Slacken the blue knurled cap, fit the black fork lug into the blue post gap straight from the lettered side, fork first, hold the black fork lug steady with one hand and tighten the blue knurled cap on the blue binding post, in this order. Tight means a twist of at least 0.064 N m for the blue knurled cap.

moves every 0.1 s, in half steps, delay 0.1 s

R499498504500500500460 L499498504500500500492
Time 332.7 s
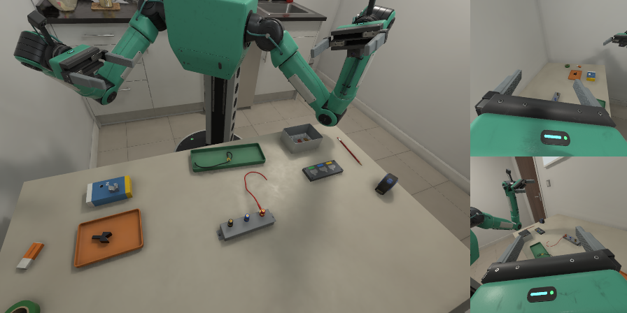C546 R437563379597506479478501402110e371624457 L564539377433515427435536567110e615620442

R499498504500500500460 L496500499499500496500
R500498502500500500460 L489502493498502491484
R498498501500500500460 L480508483498504483500
L471516468498504475492
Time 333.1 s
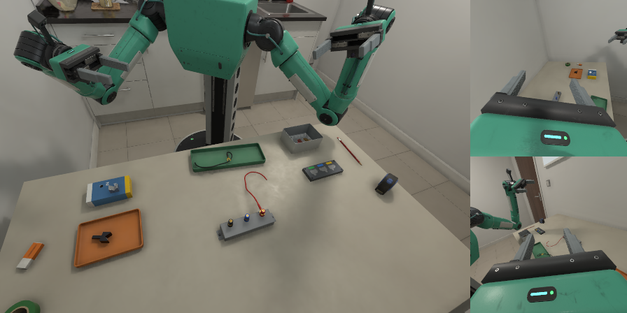C546 R437563379597506479478501402041e370624457 L561540375433519428439541568094e616617441

L458526452497508462500
L445534441496512451492
L443540438495514447500
L448542444496518450500
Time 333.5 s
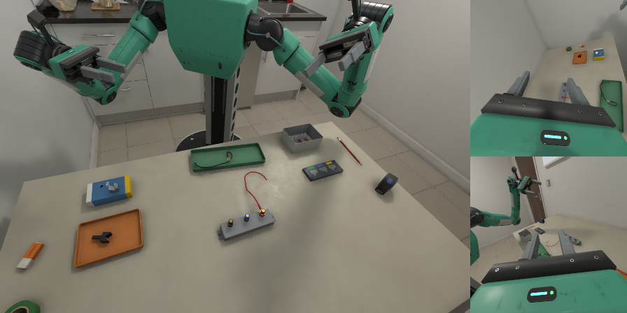C546 R437563379597506479478501402040e370624457 L551548362438539432461559570078e625601440

L451540449497518454492
L459536459497516462500
L472530470499514473500e516418494
L481524477499512479500e489478468
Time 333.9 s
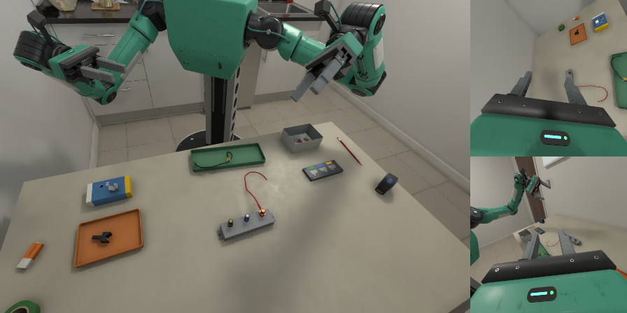C546 R437563379597506479478501402040e370624457 L543556353444555439488568573070e631577438

L481522479499512479500e470522447
L477522478499512479500e455540433
L475524477500512477492e452536435
L464544464500520467500e439532423
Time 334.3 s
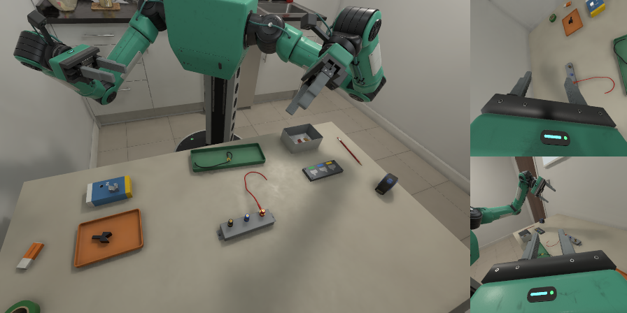C546 R437563379597506479478501402040e370624457 L539562347448564444505568573070e624583426

L453568449501532453485e422528408
R500500502 L448588444503540445500
L451596449506544444492
R499498504 L461602457509548449500
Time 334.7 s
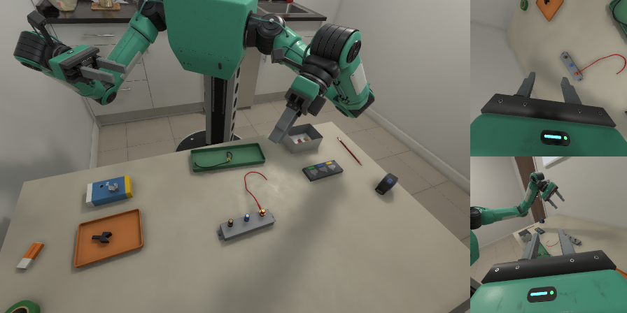C546 R437563379597506479478501402040e370624457 L529580335462583459549556567047e607587408

L468606465510550451492
L474612473514550454500
L480616481515552456495
L488610489517550463500
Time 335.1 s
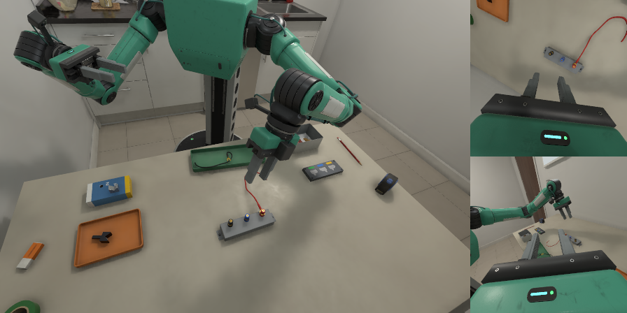C546 R437563379597506479478501402040e370624457 L523605328481596480586526544034e594590399

L493602494518546469500
L496584499516540475500e455516481
L499568504515534481500e462518486
L501546504509522488500
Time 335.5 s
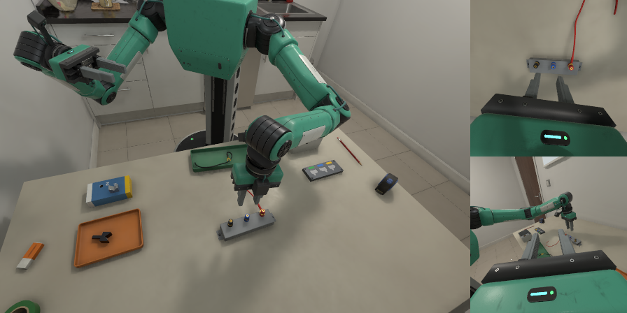C546 R437563379597506479478501402040e370624457 L523625327496600497599504517034e585593395

L501526504506512491500
L501510504503506497500
hold
L500498502500500500500
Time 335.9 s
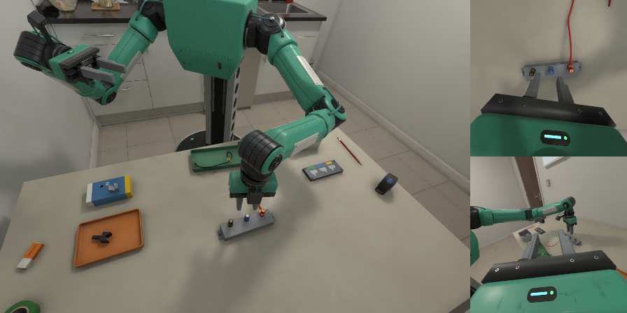C546 R437563379597506479478501402040e370624457 L523628327500600500599500511034e584593395

L500498502
hold
hold
R499496504
R499496506 L499494504
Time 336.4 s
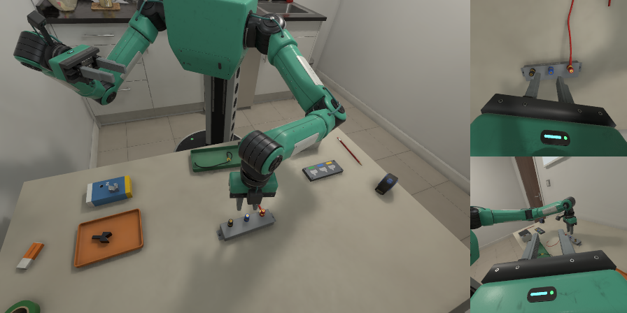C546 R437563379597506479478501402040e370624457 L523629327500600500599500511034e584593395

hold
hold
hold
hold
Le505476495
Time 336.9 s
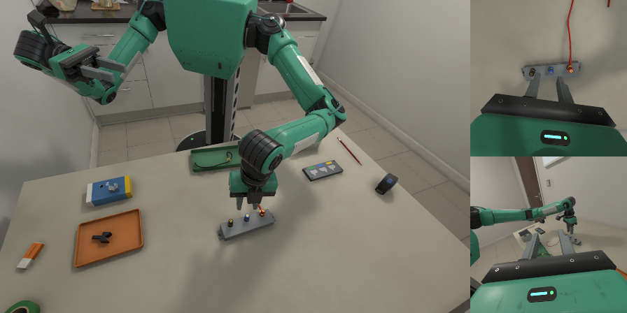C546 R436563379597506479478501402040e370624457 L523628328500600500599500511034e584593395

Le514454493
Le514452493
Le510452492
Le506452491
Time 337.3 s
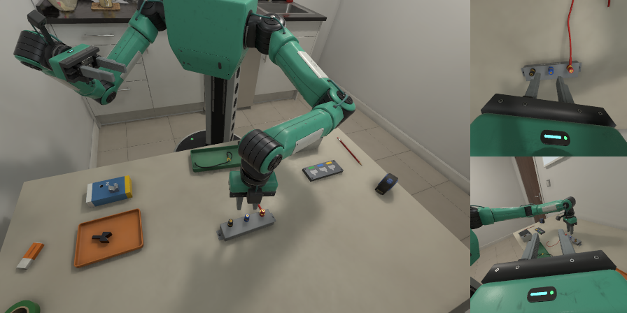C546 R436563379597506479478501402040e370624457 L523628328500600500599500511034e587583393

Le506452493
L499498504500502500500e501462494
Le497478495
L500498502500500500500
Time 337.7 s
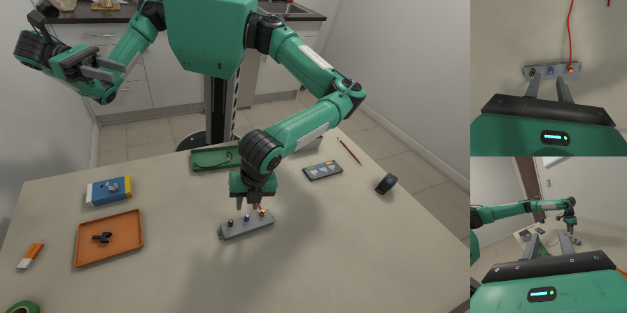C546 R436563379597506479478501402040e370624457 L523628328500600500599500510034e589575393

hold
hold
L504506501500502500497
L506514500500504500493
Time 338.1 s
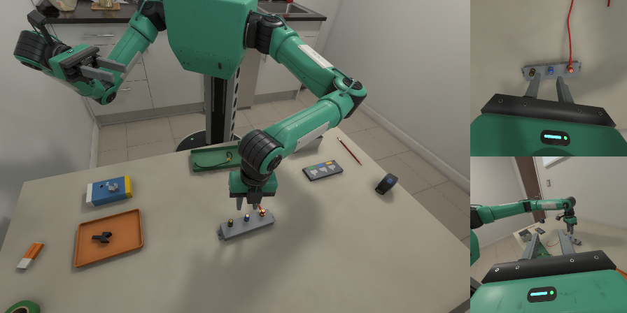C546 R436563379597506479478501402040e370624457 L523629327500600500600500510033e589575393

L508524500502506500500
L507528498502506500495
L504530499502508500500
L504530501500508500500
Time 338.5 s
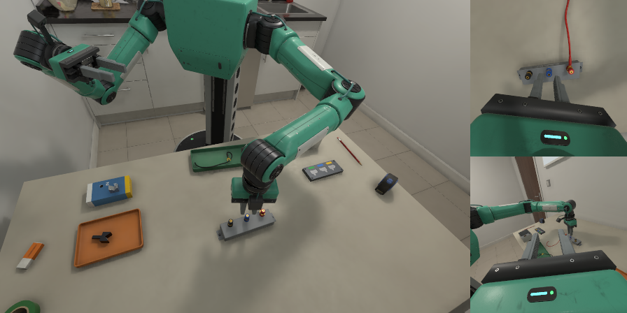C546 R436563379597506479478501402040e370624457 L525635327499600502600500505022e589577393

L502526500500506500500
L501520502
L499514504
L500506502
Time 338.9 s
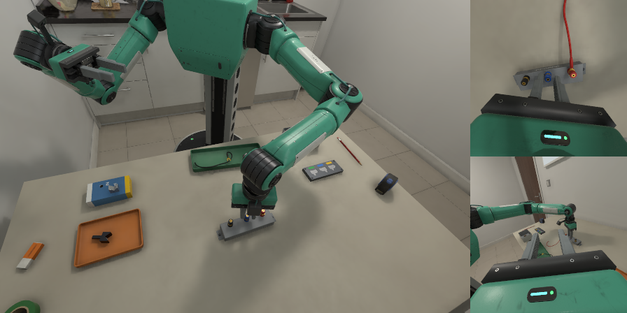C546 R436563379597506479478501402040e370624457 L525640327500600502600500502022e588579393

L498502501
hold
hold
L500496502500500500478
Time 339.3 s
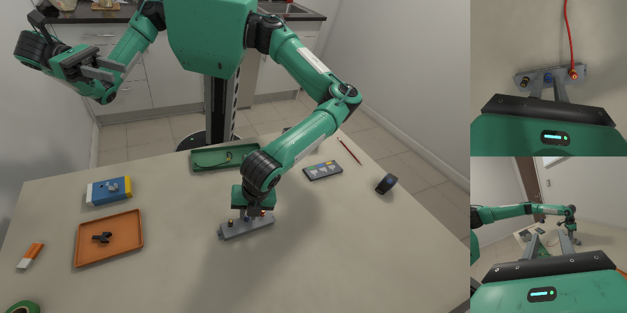C546 R436563379597506479478501402040e370624457 L525641327500600502600500502022e588580393

hold
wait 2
L501496502500498500500
L501496502500482500500
L501496502500460500500
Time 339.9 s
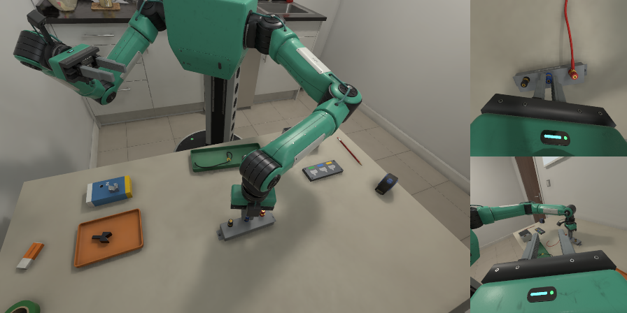C546 R436563379597506479478501402040e370624457 L525641327500600502600500504013e588580393

L501496502500434498500
L501496502500414498500
L501496502500402498500
L501496502500398498500
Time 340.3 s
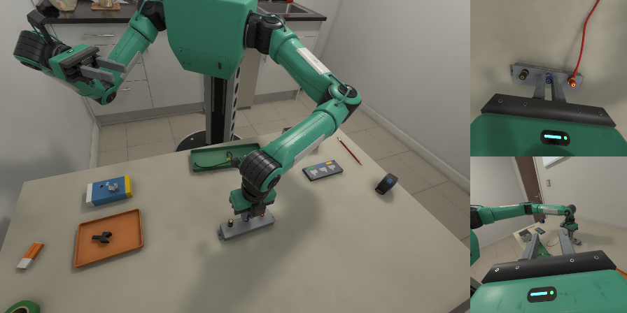C546 R436563379597506479478501402040e370624457 L525641327499600502584499554013e588581393

L501496502500396498500
L501496502501396496500
L503496503501398496500
L503496503500398498500
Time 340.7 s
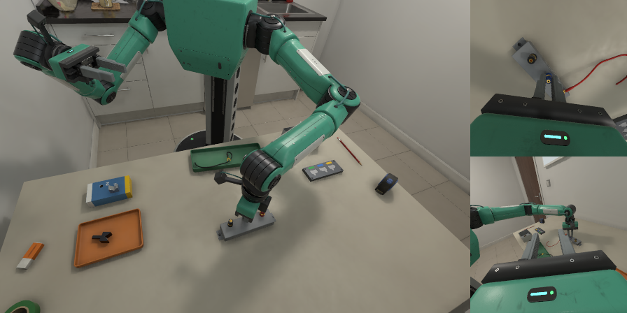C546 R436563379597506479478501402040e370624457 L525641326499600502514498599013e588582394

L503496503500396498500
L503496503503396497500e493500496
L503496503503396497500
L503496505503396497500
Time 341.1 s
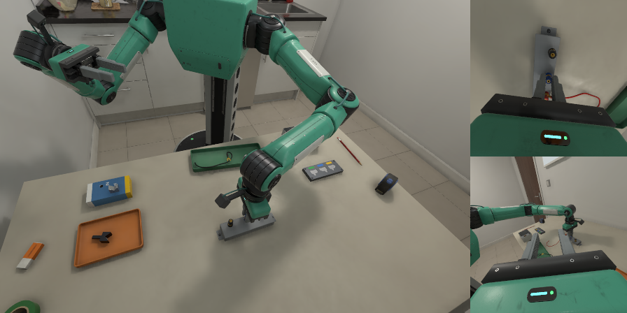C546 R436563379597506479478501402040e370624457 L525641326499600502449498586013e588583394

L503496505500396498500
L503496505500398498500
L503496505503398497500
L501496504503396497500
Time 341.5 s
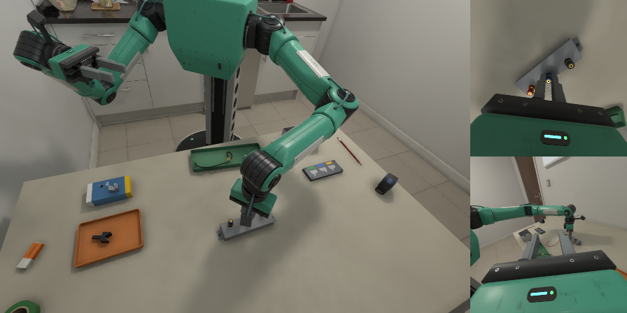C546 R436563379597506479478501402040e370624457 L525641326499600502402499518013e588585394

L501496504502396499500
L501496504500396498500
L501496504502398499500
L501496504502398499500
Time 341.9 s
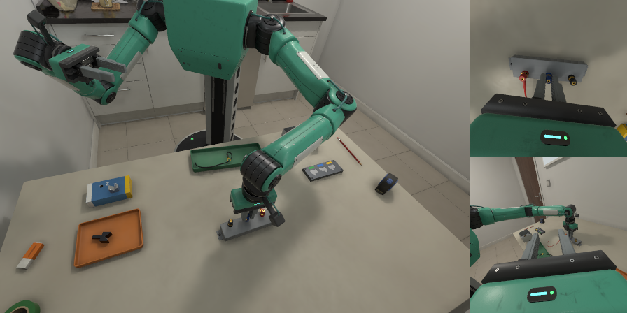C546 R436563379597506479479501402040e370624457 L525641326499600502412500452013e588586394

L501496504503396497500
L501496504503396497500
L501496504500398498500e493502496
L499496504500400498500
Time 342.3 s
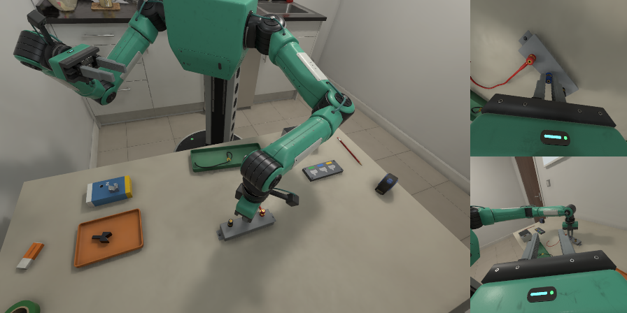C546 R436563379597506479478501402040e370624457 L525641326499600502471502404013e587588395

R501498504 L499496504502406499500
L499496504502418499500
L499496504502436499500
L500496502500456498510
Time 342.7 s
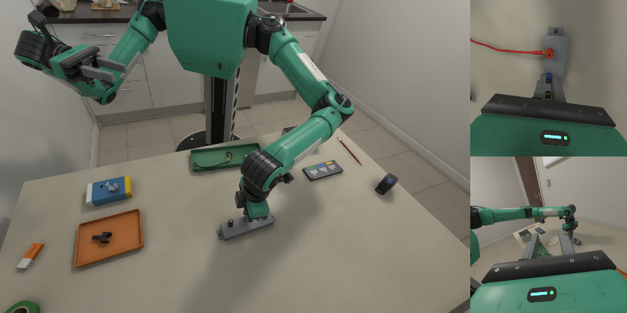C546 R437563379597506479478501402040e370624457 L525641327499600502540502408013e587589395

L500496502500478498508
hold
hold
L500494502
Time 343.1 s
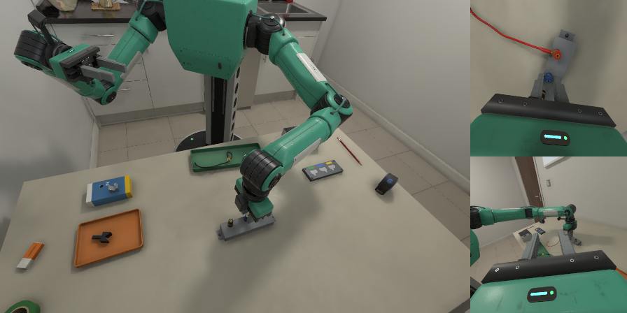C546 R437563379597506479478501402040e370624457 L525641326500600502549502413021e587589395

R500498502 L500480502
L502464499
L505452487
L510448478
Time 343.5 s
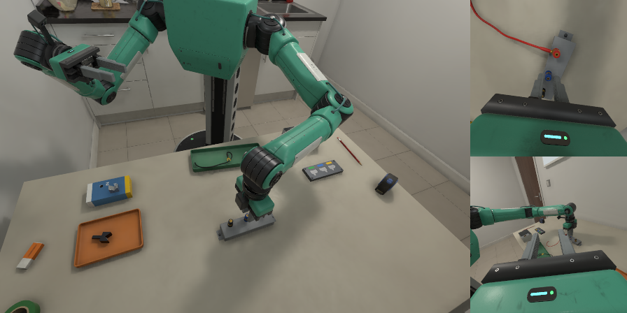C546 R437563379597506479478501402040e370624457 L526634325500600502549502413021e586587394

L511460474
L511476474
L506490483
L503494495
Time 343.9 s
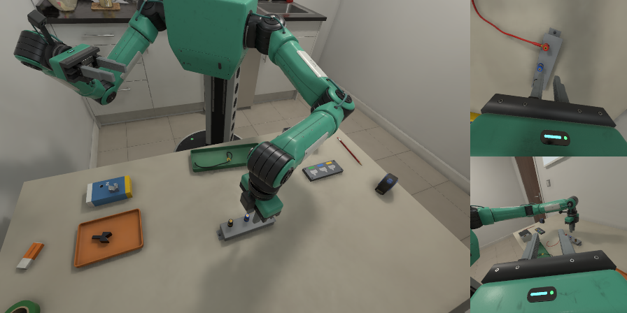C546 R437563379597506479478501402040e370624457 L528629320499600502549502413021e584584392

hold
hold
hold
R500496502499500498500
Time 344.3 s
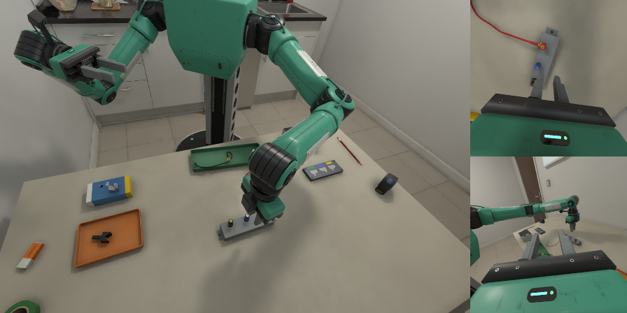C546 R437563379597506479478501402040e370624457 L528628320500600502549502413021e584584392

R506488501497500495500
R514480503496498493500e501496494
R520470503495498488500e498492493
R522460501494498484500e500492492
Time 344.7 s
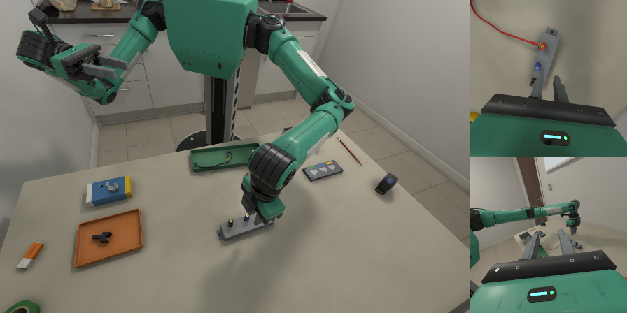C546 R439559379598500479480500402040e370623456 L528629320500600502549502413021e584584392

R529450501493498480500e505490489
R532442502492498473500e505490487
R534436502493498469500e505490487
R535432500494500468500e506488485
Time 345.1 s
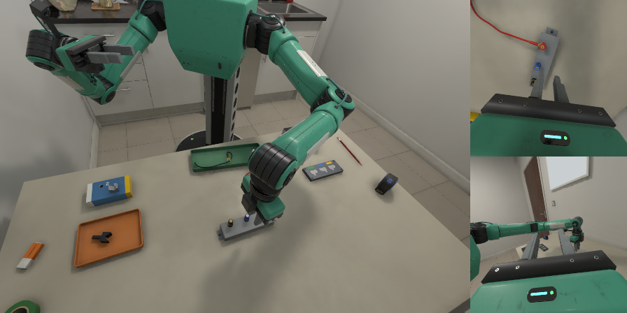C546 R446547379597481482481498402040e371621454 L528629320500600502549502413021e584584392

R536428497496502466500e506486483
R532428494501502463500e507486481
R530430489503504462500e507486481
R528434480510508461500e509484482
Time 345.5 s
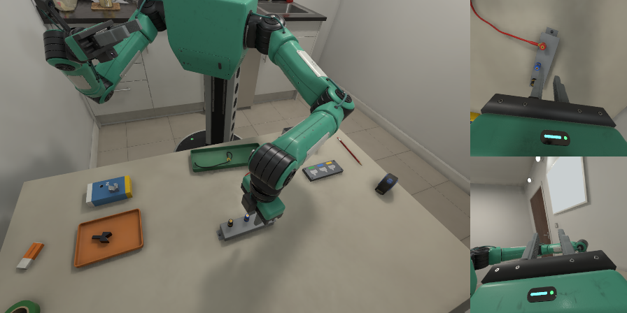C546 R454530376586454479479505402040e372617450 L528629320500600502549502413021e584584392

R527444474516510463500e509482482
R525456465519514464500e509482480
R523472456527516468500e509482480
R525488449533518473500e509480480
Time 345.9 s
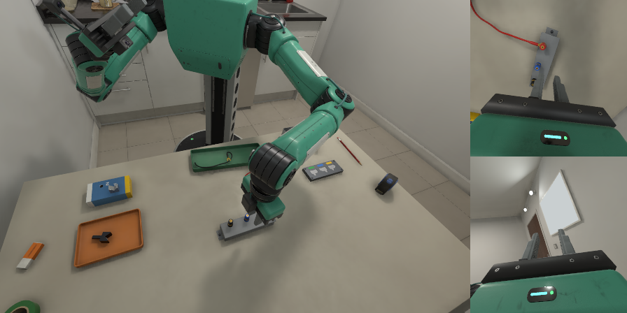C546 R460522367569439462474528408040e373612446 L528629320500600502549502413021e584584392

R529508443538520479500e509478480
R532532440543522484500e509478480
R535554441547524493500e509476480
R548582448551524502500e511478480
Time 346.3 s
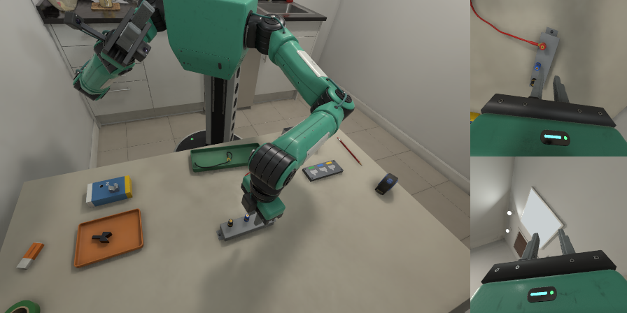C546 R467529355557447437466555424040e375607441 L528629320500600502549502413021e584584392

R576612469550520513500e524482477
R612642499548516524500e540490473
R627658528545512536500e549492471
R620666547543508542500e548492473
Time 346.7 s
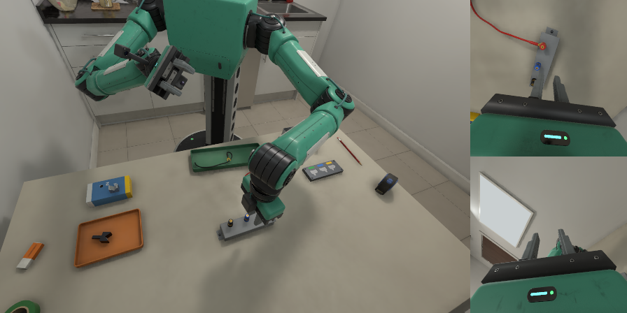C546 R489558353553483417447570452040e383605436 L528629320500600502549502413021e584584392

R600666562538506545500e545492476
R581660574535506550500e545490476
R562652581532504553500
R544640587528502552500
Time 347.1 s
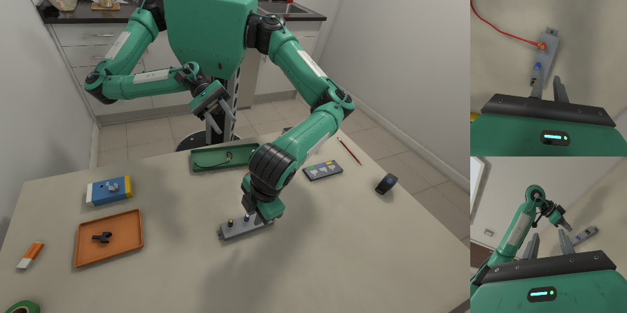C546 R509593368548524416422556471040e393604431 L528629320500600502549502413021e584584392

R524626586523502549500
R510610583519500548500
R500594576517500546500
R493580570514500543500
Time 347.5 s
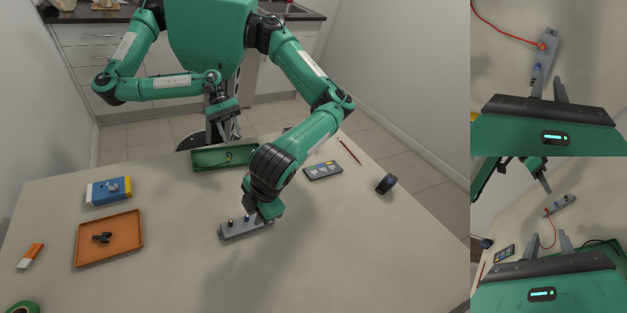C546 R512619386534551421407528478040e401604428 L528628320500600502549502413021e584584392

R489564561511498538500
R485550550508498533500
R486538540506500526500
R488528532503500519500
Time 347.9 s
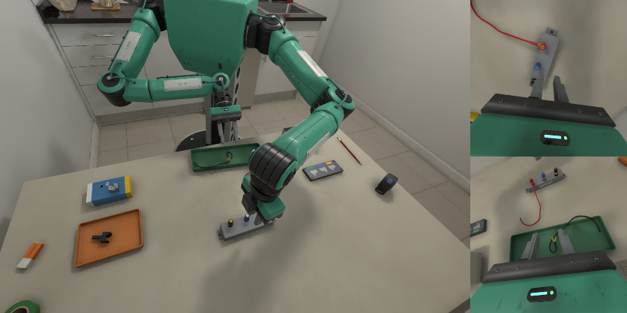C546 R510631397520562424402505479040e406603427 L528629320500600502549502413021e584584392

R492516523503500513500
R495506511
hold
hold
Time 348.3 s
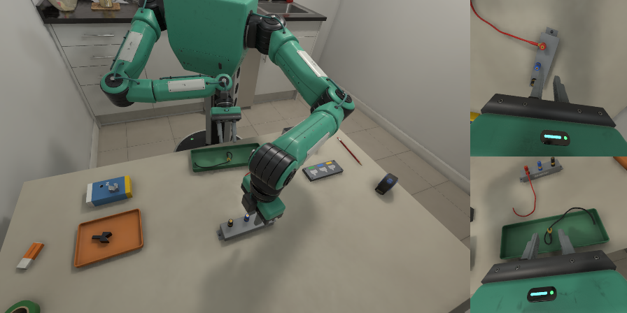C546 R509633399516564425402500479040e407603427 L528629320500600502549502413021e584584392

hold
R501506496500498500487
R502514490500498500473
R501524488500496500500
R501530488
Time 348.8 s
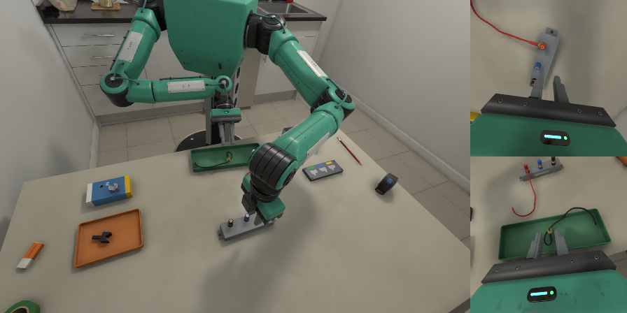C546 R509636398517564425403500477013e406603427 L528629320500600502549502413021e584584392

R502532492
R501530496500498500500
R500524500
R500520502
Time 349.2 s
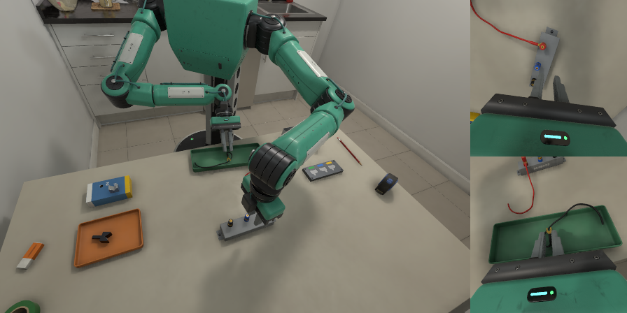C546 R510643396518565426403500476013e406606428 L528629320500600502549502413021e584584392

R499514504
R498508501
R498502501
hold
